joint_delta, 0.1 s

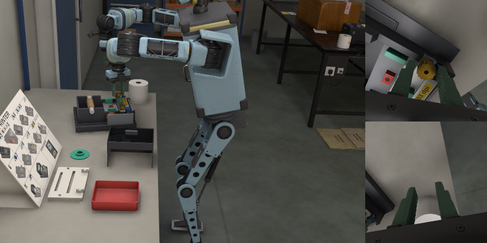R joints 105 41 -91 94 90 -89 56, 506 -218 201, 0 0 -100, -5 -100 0, 30. L joints 111 9 -114 95 96 -67 23, 423 4 112, -1 1 -100, -86 -51 0, 36. Torso joints 489. Base. Camera 269 2025 959, -8 -90 -44, -100 5 7

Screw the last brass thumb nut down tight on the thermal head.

R502501501502500499501500 L513497491503509508796500 T499 B500500500
